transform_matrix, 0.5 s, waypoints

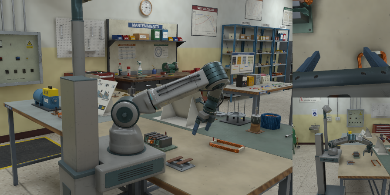R 595 82 956, -5 35 -94, 99 14 -1, 110. Base. Camera -566 -989 1412, 58 79 -17, 81 -59 1
matrix: -0.130 0.990 -0.055 0.595 0.928 0.141 0.345 0.082 0.350 -0.006 -0.937 0.956; gripper: 0.110
base: 0.000 0.000 0.000

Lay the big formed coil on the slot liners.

matrix: -0.167 0.984 -0.059 0.715 0.935 0.177 0.309 0.000 0.314 -0.004 -0.949 0.928
